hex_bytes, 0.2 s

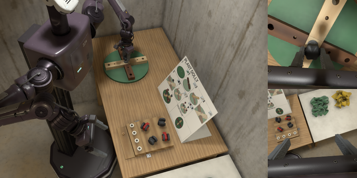R -86 948 486, 65 76 0, 4 -3 -100, 110. L -9 1304 1297, 0 100 -1, -59 1 81, 35. Base. Camera 1393, 3 79 62, 100 -3 0

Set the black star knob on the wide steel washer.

800800800800800800000811804834800800800C40800800800
